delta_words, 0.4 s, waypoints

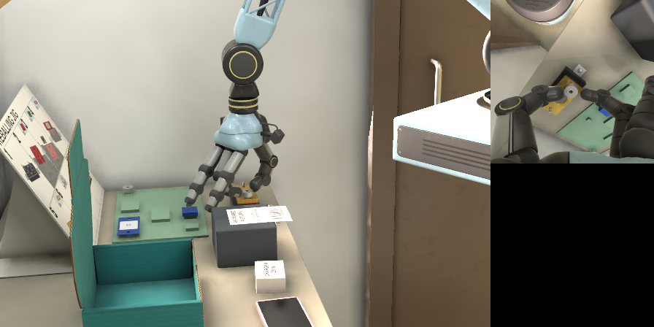R -16 590 1603, 0 100 0, -72 0 -69, 28, tips 0 -27 158, 30 125 157, 0 24 160, -30 125 157. Camera 642, -1 31 95, 100 3 0

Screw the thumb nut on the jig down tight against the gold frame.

R right 1 away 1 close 10t500505500i500500500m500495500r500500500
